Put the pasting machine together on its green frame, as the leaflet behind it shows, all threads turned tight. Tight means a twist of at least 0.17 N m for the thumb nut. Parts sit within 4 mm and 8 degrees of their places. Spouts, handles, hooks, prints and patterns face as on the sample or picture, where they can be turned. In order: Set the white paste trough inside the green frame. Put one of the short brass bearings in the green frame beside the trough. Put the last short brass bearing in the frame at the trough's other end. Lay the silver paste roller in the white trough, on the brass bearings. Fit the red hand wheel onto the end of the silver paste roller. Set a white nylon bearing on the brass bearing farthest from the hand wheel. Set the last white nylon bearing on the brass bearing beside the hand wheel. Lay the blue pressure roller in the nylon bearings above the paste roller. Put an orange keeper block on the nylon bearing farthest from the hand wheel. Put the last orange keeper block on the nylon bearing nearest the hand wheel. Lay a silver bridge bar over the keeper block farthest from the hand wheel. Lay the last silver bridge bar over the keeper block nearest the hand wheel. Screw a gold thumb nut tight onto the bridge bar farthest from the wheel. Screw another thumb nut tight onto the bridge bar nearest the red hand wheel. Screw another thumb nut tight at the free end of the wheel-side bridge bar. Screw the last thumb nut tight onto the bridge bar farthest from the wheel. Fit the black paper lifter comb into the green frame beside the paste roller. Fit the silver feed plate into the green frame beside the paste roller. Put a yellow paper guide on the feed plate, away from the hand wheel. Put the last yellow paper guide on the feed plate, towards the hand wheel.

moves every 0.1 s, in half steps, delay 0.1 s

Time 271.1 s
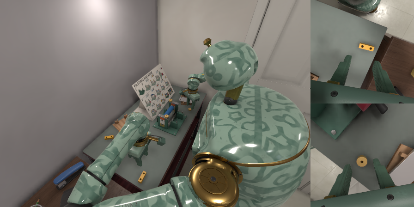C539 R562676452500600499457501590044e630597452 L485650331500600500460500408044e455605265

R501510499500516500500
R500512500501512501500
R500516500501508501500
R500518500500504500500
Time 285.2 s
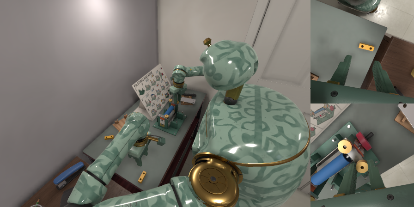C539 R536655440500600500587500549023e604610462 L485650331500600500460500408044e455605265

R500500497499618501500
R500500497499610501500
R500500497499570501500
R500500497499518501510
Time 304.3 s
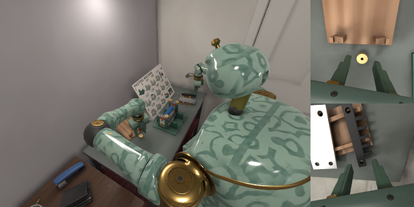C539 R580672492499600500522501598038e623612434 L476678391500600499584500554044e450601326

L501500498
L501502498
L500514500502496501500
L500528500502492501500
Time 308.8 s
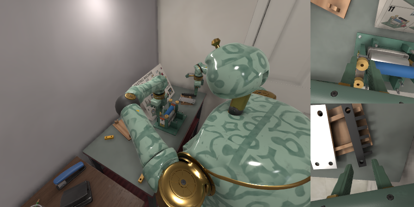C539 R580672492499600500522501598038e623612434 L505657412499600499563501577022e474588347

L503502500500620500500
L503502500500620500500
L503502500500620500500
L501502498500620500500
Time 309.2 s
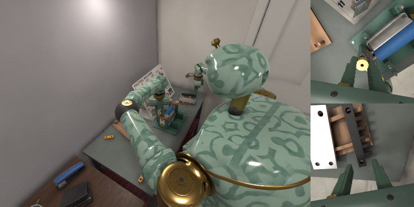C539 R580672492499600500522501598038e623612434 L505657412499600500600501500022e473595347

L501502498500620500500
L501502498499622502500
L501502498500622500500
L501502498500620500500
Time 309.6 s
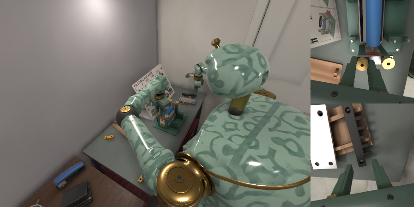C539 R580672492499600500522501598038e623612434 L506657412499600500562501422022e472602347

L501502498500620500500
L501502498500620500500
L501502498500620500500
L501502498500622500500
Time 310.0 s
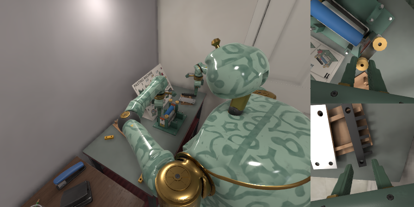C539 R580672492499600500522501598038e623612434 L506657412500600500479500402022e473609347

L501502498500622500500
L501502498500620500500
L501502498500612500500
L501502498500570500500
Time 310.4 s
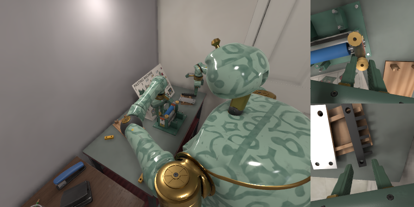C539 R580672492499600500522501598038e623612434 L506657412500600500411500455022e474614347

L501502498500518500510
L501500498500456500500
L500498500500406500500
L500496500500384500500
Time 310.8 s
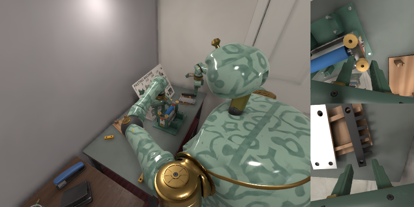C539 R580672492499600500522501598038e623612434 L506657412500600500412500452032e475616347

L500496500500382500500
L500498500500382500500
L500498500500380500500
L500498500500380500500
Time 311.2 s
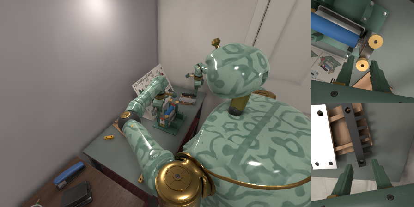C539 R580672492499600500522501598038e623612434 L506657412500600500482500402032e473609347

L500498500500382500500
L501498498500382500500
L501498498500380500500
L500498500500380500500
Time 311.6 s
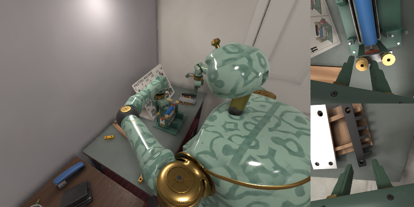C539 R580672492499600500522501598038e623612434 L506657412499600500565501424032e472602347

L498498499500380500500
L500500497500380500500
L500500497500382500500
L500498500501382498500
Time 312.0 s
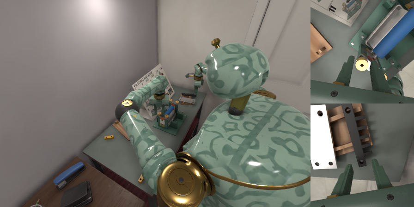C539 R580672492499600500522501598038e623612434 L505657412499600499600501504032e473595347

L500496500501382498500
L501498498500382500500
L500500497500388500500
L501498498500430500500
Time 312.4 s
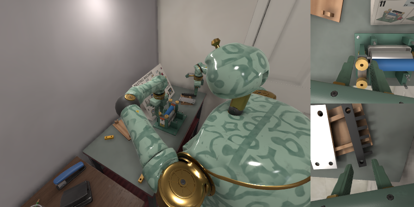C539 R580672492499600500522501598038e623612434 L505657412499600499560501580032e474589348

L501498498500484500483
L501500498500546500500
L500500500500594500500
L500500500500616500500
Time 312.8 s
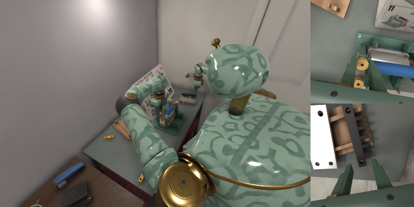C539 R580672492499600500522501598038e623612434 L505657412499600499563501578022e475588348

L500500500500622500493
L502500501500622500500
L502500501500620500500
L503500500500620500504
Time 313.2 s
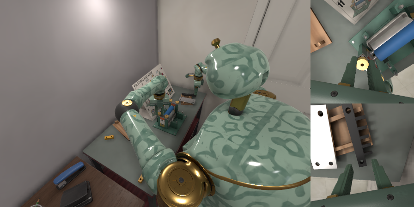C539 R580672492499600500522500598038e623612434 L505657412499600500600501499022e473595347

L503500500500620500500
L503500500500620500500
L503500500500620500500
L503500500498620499500
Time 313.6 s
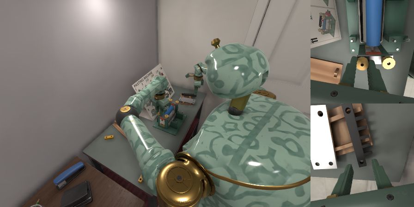C539 R580672492499600500522501598038e623612434 L505657412499600500562501422022e472602347

L503500500500620500500
L503500500500620500500
L503500500499620502500
L503500500499620502500
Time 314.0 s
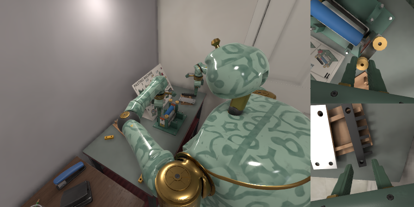C539 R580672492499600500522501598038e623612434 L505657412500600501478501402022e473609347

L503500500499620502500
L501500498499620502500
L501500498499612502500
L501500498499572502500
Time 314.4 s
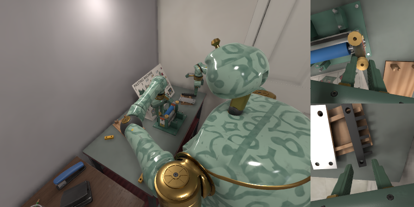C539 R580672492499600500522501598038e623612434 L505657412500600501411501455022e474615347

R501498498
hold
hold
L501500498499450502510
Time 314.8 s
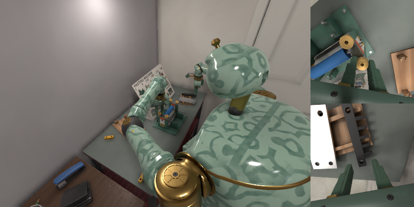C539 R580672492499600500522501598038e624612434 L505657412501600500403501475022e475616347

L503500500499400502500
L503500500499382502500
L501498498500382500500
L498498499502380501500
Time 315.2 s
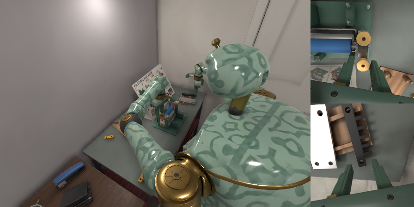C539 R580672492499600500522501598038e624612434 L506657412500600500441500419032e474612347

L498498499500380500500
L500498500500380500500
L500498500500382500500
L501498498500382500500
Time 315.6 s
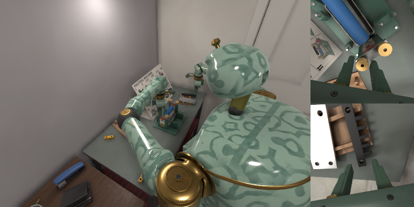C539 R580672492499600500522501598038e624612434 L506657412499600500527500404032e473606347

L498498499500380500500
L500498500500380500500
L501498498500382500500
L501498498500382500500
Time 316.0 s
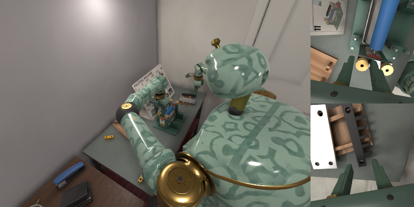C539 R580672492499600500522501598038e623612434 L506657412499600499592501460032e473599347

L498498499501380498500
L498498499501380498500
L500498497500380500500
L501498498500382500500
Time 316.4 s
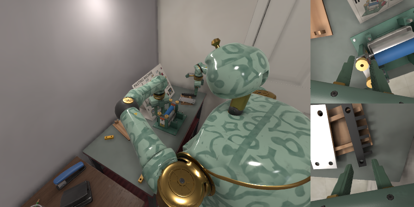C539 R580672492499600500522501598038e623612434 L505657412500600499588501547032e473592347

L501498498500390500500
L501500498500430500500
L500500500500484500483
L501500498500546500500
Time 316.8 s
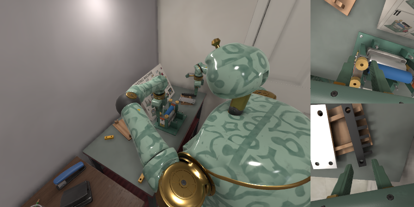C539 R580672492499600500522501598038e623612434 L505657412499600499543501590027e475587348

L503498500500594500500
L503498500500618500500
L503498500500622500500
L503498500500622500500
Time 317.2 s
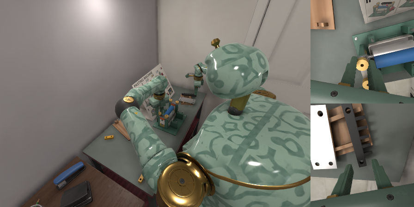C539 R580672492499600500522501598038e623612434 L505657412499600499590501543022e474591348

L503498500498622499500
L503498500498622499500
L503498500498622499500
L503498500498620499500
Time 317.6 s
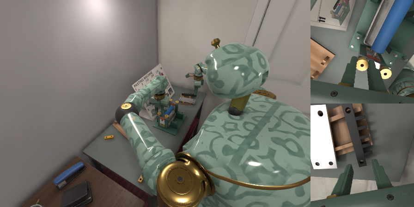C539 R580672492499600500522500598038e623612434 L505657412499600500590501456022e472599347

L503498500498620499500
L501498498498622499500
L501498498498622499500
L501498498499622502500
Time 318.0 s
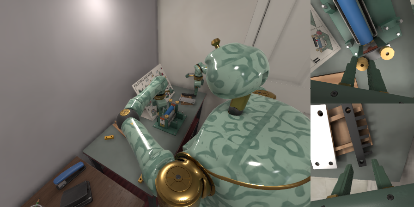C539 R580672492499600500522501598038e624612434 L506657412500600501522501403022e472606347

L503498500499620502500
L503498500499620502500
L501498498499620502500
L501498498499622502500
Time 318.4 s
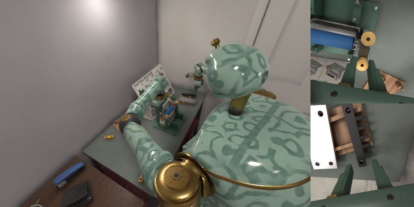C539 R580672492499600500522501598038e623612434 L506657412500600501438501421022e473612347

L501500498499614502500
L501498498499570502500
L503498500499518502510
L503498500499456502500
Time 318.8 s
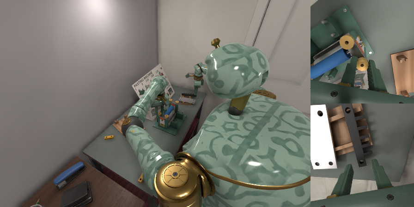C539 R580672492499600500522501598038e624612434 L505657412501600500404501473022e475617347

L503498500499406502500
L498500499500384500500
L498500499502382501500
L500498500500380500500
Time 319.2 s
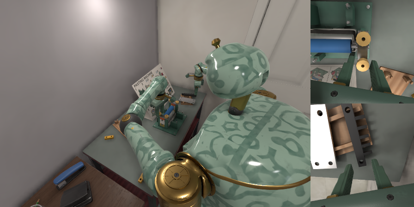C539 R580672492499600500522501598038e624612434 L506657412500600501441500419032e474613347

L500498500500380500500
L500498500500380500500
L498498499500382500500
L501498498500380500500
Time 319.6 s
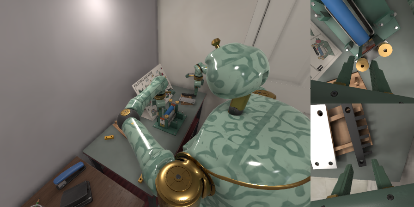C539 R580672492499600500522501598038e624612434 L506657412499600500527501404032e473606347

L501498498500380500500
L501498498500382500500
L498498499500382500500
L498498499501380498500
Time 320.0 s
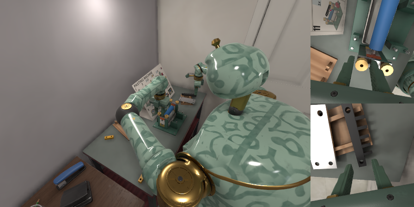C539 R580672492499600500522501598038e623612434 L506657412499600500592501460032e473599347

L500498500501380498500
L500498500500382500500
L501498498500382500500
L500498497500382500500
